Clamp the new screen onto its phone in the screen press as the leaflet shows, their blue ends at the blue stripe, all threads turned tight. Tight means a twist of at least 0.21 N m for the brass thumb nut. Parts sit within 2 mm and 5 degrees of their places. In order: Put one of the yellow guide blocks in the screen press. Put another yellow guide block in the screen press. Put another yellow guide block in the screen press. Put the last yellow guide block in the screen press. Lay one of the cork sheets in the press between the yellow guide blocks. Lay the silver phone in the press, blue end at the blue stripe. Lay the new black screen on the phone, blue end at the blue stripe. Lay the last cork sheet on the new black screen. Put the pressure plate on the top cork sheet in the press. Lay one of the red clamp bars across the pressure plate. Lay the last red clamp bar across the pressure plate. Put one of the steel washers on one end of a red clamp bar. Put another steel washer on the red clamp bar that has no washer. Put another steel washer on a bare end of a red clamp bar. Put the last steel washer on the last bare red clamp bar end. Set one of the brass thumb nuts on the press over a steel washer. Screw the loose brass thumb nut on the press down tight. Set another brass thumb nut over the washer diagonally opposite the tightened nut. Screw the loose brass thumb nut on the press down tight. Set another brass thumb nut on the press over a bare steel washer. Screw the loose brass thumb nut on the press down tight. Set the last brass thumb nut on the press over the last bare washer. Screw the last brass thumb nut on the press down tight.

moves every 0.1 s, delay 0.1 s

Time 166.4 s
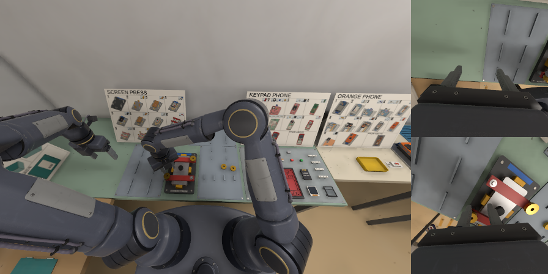C552 R460651318501600500582500557036e527555304 L392633323500600499600500496082e421535262

R518499487
R514499480
R510500478
R501500479
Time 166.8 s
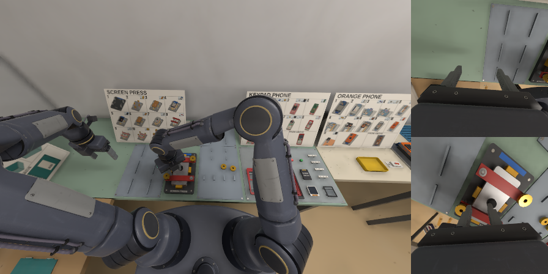C552 R467651315501600500582499557036e532551302 L392633323500600499600500496082e421535261

R492500480
R483499485
R480499492
R480499503
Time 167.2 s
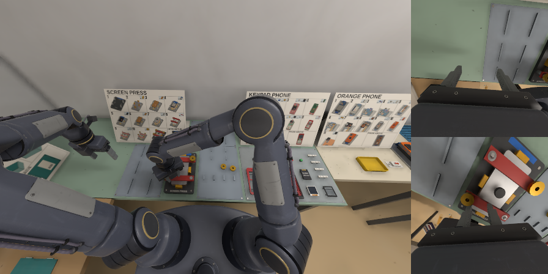C552 R465651307501600500582499557036e529550299 L392633323500600500600500496082e420535262

R483499513
R487500519
R492500519
R500500519
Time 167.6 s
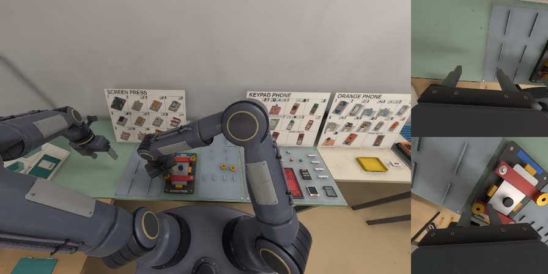C552 R457651311501600500582499557036e524553301 L392633324500600499600500496082e421535262

R509500517
R518500513
R521499506e517496504
R519499496
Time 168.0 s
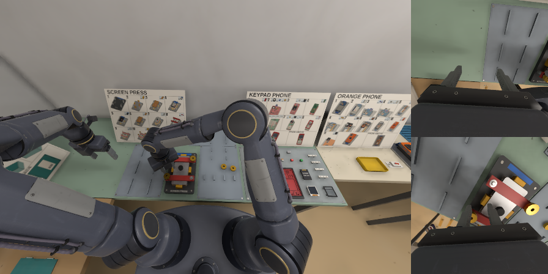C552 R460652318501600500582500557036e526554303 L392633323500600499600500496082e421535262

R516499487
R514500480
R511500478
R501499479
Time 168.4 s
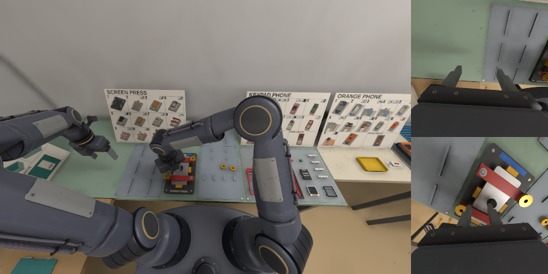C552 R467652315501600500582499557036e532551302 L392633323500600499600500496082e421535262

R492499480
R483499485
R480499492
R481500504
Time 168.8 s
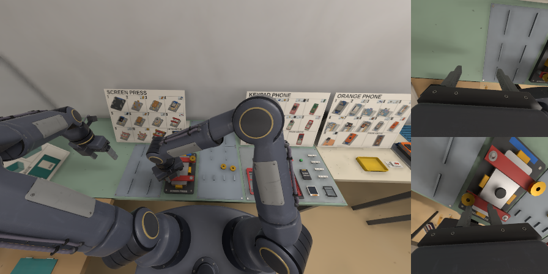C552 R464652307501600500582499557036e529550299 L392633323500600499600500496082e420535262

R484500512
R490502509
R496505501
hold
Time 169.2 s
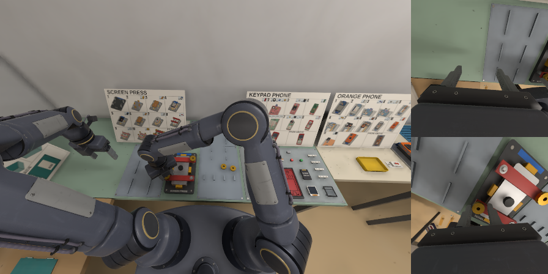C552 R458652310501600500582499557036e523553300 L392633323500600499600500496082e421535262

hold
hold
R500500499500500501493
hold
R501499499500500500500
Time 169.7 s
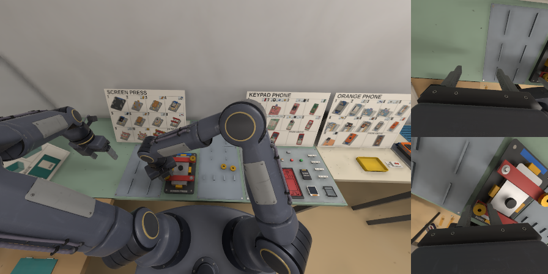C552 R457653310500600500582500557036e523553301 L392633323500600499600500496082e421535262

R501499499500500500493
hold
R501499499500500500493
R501499499500503500504
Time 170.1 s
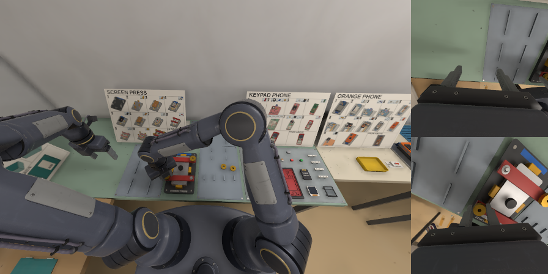C552 R457653310500600500582500557029e523554301 L392633323500600499600500496082e421535262

R501499499500520500500
R501499499501539500500
R501499499501547500500e493493487
R501499499500549500500
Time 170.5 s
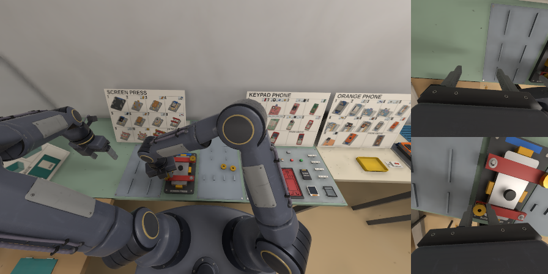C552 R457653310500600500597499523029e522552298 L392633323500600499600500496082e421535262

R500499499500549501500
R500499499501549501504
R500499499501549500500
R500499500500546500504
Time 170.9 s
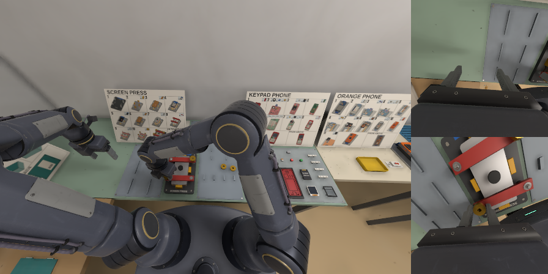C552 R457653309500600500588500453030e519549292 L392633323500600499600500496082e421535262

R500499500500530501500
R500499500500512501500
hold
R501499500501500500504
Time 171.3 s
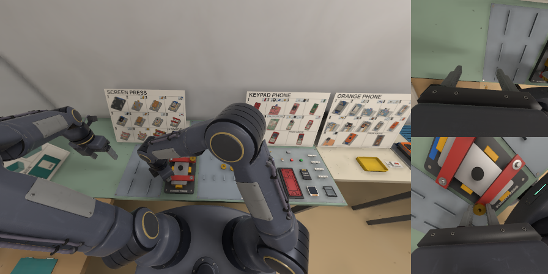C552 R457653310500600500566500425028e516548287 L392633324500600499600500496082e420535262

R500499500501499500500
hold
hold
R500499500500509500500
R500499500500520500500
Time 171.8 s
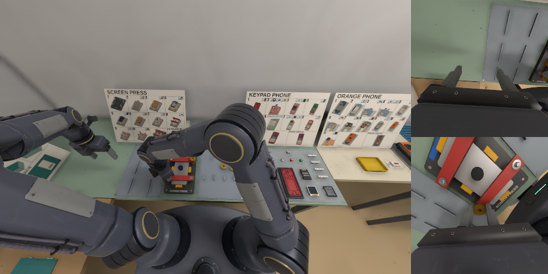C552 R457653310500600500565500424028e515548286 L392633324500600499600500496082e420535262

R500499499501525501500
R500499500501525501500e497498494
R501499500500517500500
R501499500
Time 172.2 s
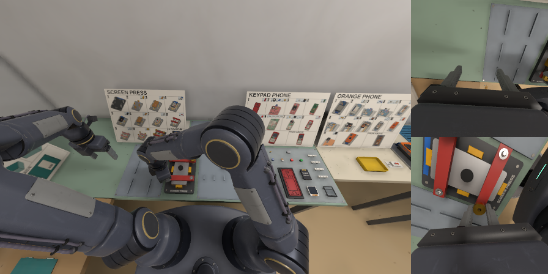C552 R457653309500600500539500408029e514547284 L392633324500600499600500496082e421535262

hold
hold
R501499500501501500512
hold
hold
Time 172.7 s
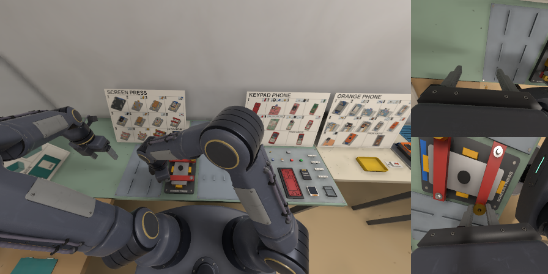C552 R457653310501600500534500406028e514547284 L392633324500600499600500496082e421535262

hold
hold
hold
R503494499500498501500
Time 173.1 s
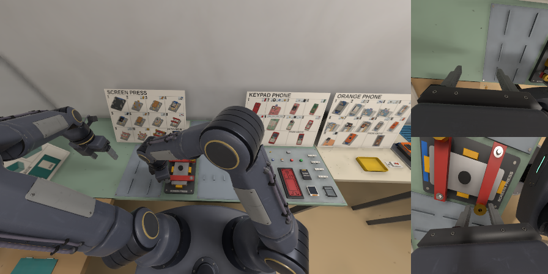C552 R457653310501600501533500406040e514547284 L392633324500600499600500496082e421535262

R508485500500495501500
R519483502500487500500
R534489505500476500500
R546496508500468500500
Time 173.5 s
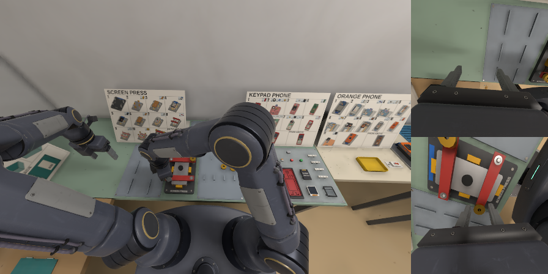C552 R461649310500600501542501409040e519544284 L392633324500600499600500496082e421535262

R551501509500464500500
R550503508500464499500
R552504509500463499500
R552504509500463499500
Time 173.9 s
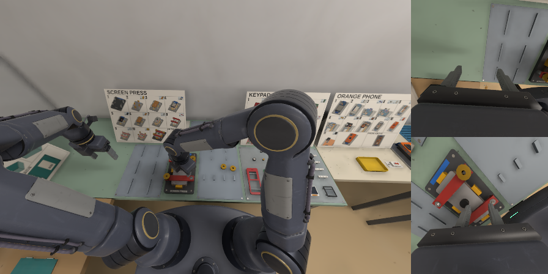C552 R484649315500600501585501447040e541540289 L392633324500600499600500496082e420535262

R551504509500464500500
R551504509500463500500
R550504508500464500500
R551504508500464499500
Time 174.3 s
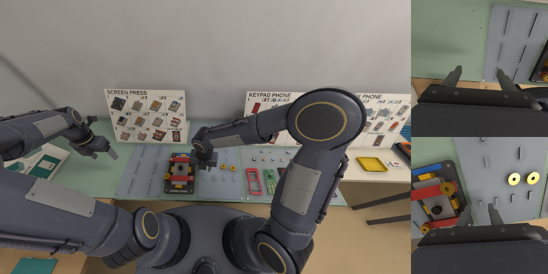C552 R503651318499600501600501492040e554539290 L392633323500600499600500496082e420535262

R552504509500463499500e540504497
R550503509500464500500
R547504508500466500500
R539505506500471499500
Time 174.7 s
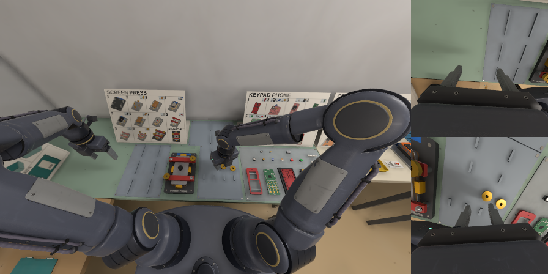C552 R524652322499600500590501544040e571540288 L392633323500600499600500496082e420535262

R529506504500479499500
R516504502500488500500
R507501501501495500500
hold
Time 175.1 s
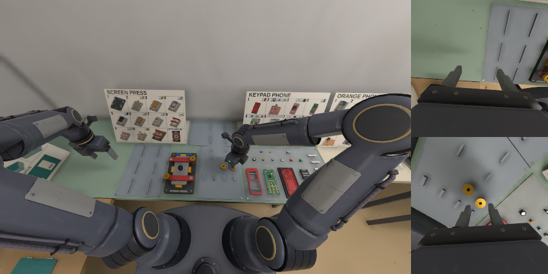C552 R537655324499600499571501570040e578542286 L391633323500600499600500496082e420535262

hold
hold
hold
R501502499500492500500
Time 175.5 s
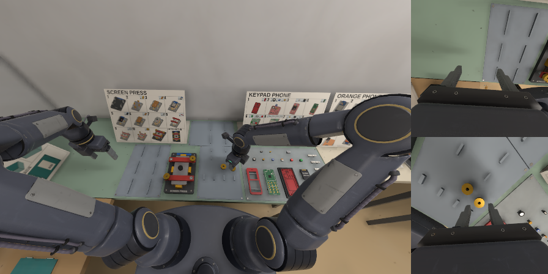C552 R537655325499600500571500571040e579541286 L392633323500600499600500496082e420535262

R500504499500482500500
R500506499500475499500
R500507499500472499500
R500507499500475500500
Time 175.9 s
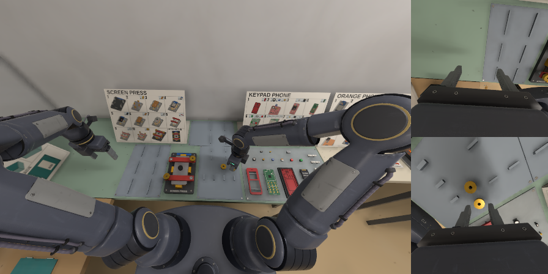C552 R537657325500600500549500587040e579543288 L392633323500600499600500496082e420535262

R501506499500481500500
R501507498500490500500
R501510498500496500500
R500510499
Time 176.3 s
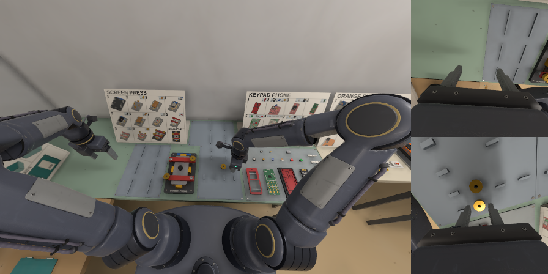C552 R537660325500600500527500596040e580545291 L392633323500600499600500496082e420535262

R500508499
R501505499
hold
hold
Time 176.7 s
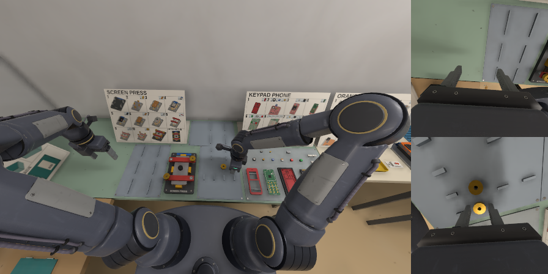C552 R537663324500600500527500596040e580546293 L392633323500600499600500496082e420535262

hold
R500499499500500500493
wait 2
R500500500500500500493
hold
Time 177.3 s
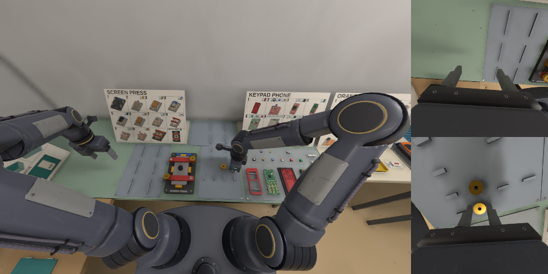C552 R537663324500600500527500596033e579546293 L392633323500600499600500496082e420535262

R501500499500500500493
R501500499
hold
R498495498500499500500
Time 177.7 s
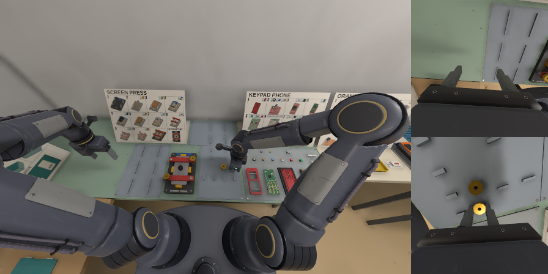C552 R537663325500600500527500596027e580547294 L392633323500600499600500496082e420535262

R494487497500495500493
R485481494500488500504
R472481491500478500500
R461484487500470500500
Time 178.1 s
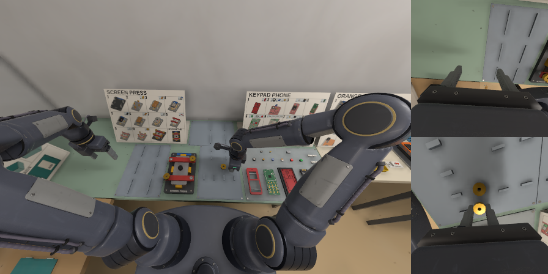C552 R534659323500600500519500598027e579545291 L391633323500600499600500496082e420535262

R456487486500465500500
R456489486500465500500
R455489485500465500500e482508518
R455489485500465501500
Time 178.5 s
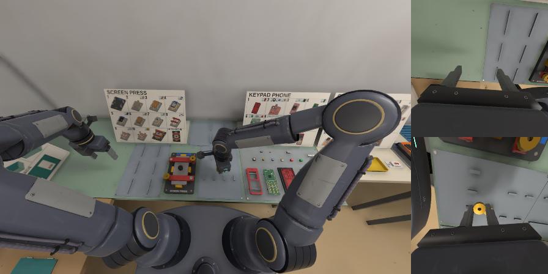C552 R516653318501600500470500596027e573546296 L392633323500600499600500496082e420535262

R456490485500465501500
R457491486500467500500
R458491486500468500500
R467495489500474501500
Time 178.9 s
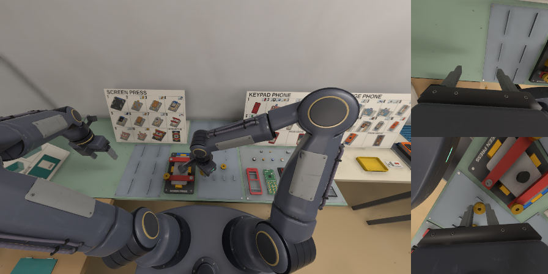C552 R497649312501600500427501568027e563549303 L392633323500600500600500496082e420535262

R478501492500481501500
R487503495500489501500
hold
R500500498
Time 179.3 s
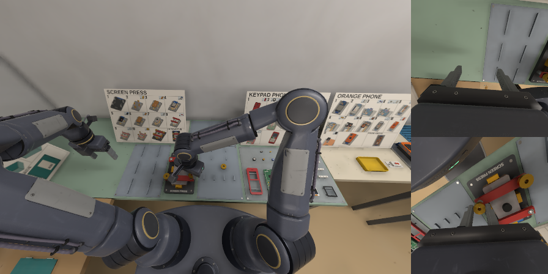C552 R485648309500600500410500543027e555553308 L392633323500600499600500496082e421535262

hold
hold
R500501499
R500503498
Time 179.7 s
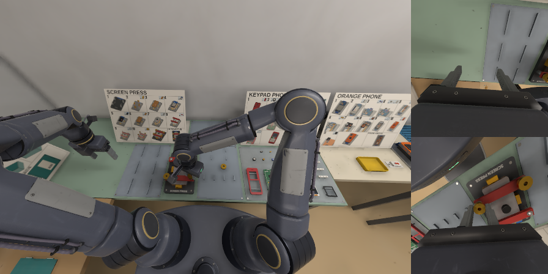C552 R485648309500600500410500543027e555553308 L392633323500600499600500496082e420535262

R501505498
R501507499
hold
R501502499
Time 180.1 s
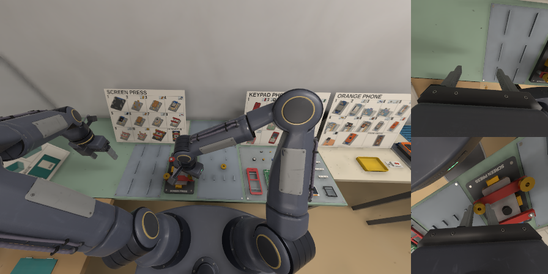C552 R485651308500600500410500543027e554554309 L392633323500600499600500496082e420535262

hold
hold
R501502499500525500500
R501502499500549500500
R501502499500560500500
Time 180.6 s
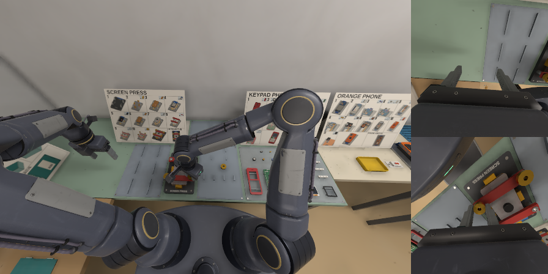C552 R485651308500600500423500564027e553553308 L392633323500600499600500496082e420535262

R501502499500561499500e489489487
R501502499500563499500
R501502499500561500500
R501501499500561500500
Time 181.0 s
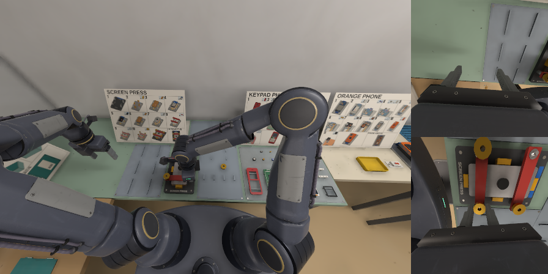C552 R485651309501600500501500600027e548547301 L392633324500600499600500496082e420535262

R501501499500561500500
R501501499500562500500
R501501499500557500500
R501501499500536500500
